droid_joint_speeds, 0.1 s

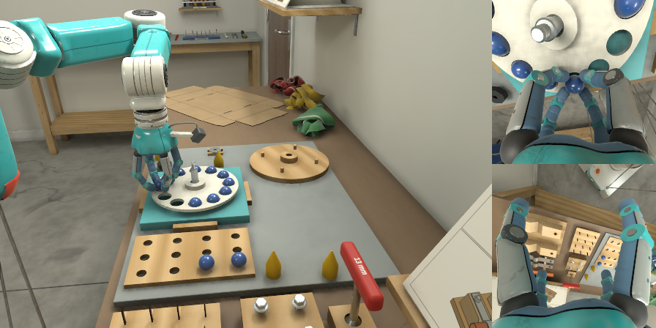R joints 116 50 -76 95 121 -97 -17, 404 -110 321, 0 0 -100, 0 100 0, 126, tips 0 -73 123, 72 0 123, 0 72 123, -72 0 123. L joints 41 88 -45 137 -95 83 30, 304 347 57, 0 0 -100, 86 -50 0, 23, tips 0 19 122, 17 0 123, 0 -17 123, -18 0 123. Torso joints 441. Base. Camera 732 -188 425, -37 82 -45, 92 40 -2

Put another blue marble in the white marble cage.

[0.00, 0.01, 0.00, 0.01, 0.00, 0.00, 0.01, 0.00, 0.000, 0.000, 0.000, 0.000, 0.000, 0.000, 0.000, 0.000, 0.000, 0.000, 0.000, 0.000, 0.00, 0.01, 0.00, 0.01, 0.00, 0.00, 0.01, 0.84, 0.000, 0.000, 0.000, 0.011, -0.005, 0.006, 0.000, -0.018, 0.011, -0.010, -0.005, 0.004, 0.000, 0.000, 0.000, 0.00]
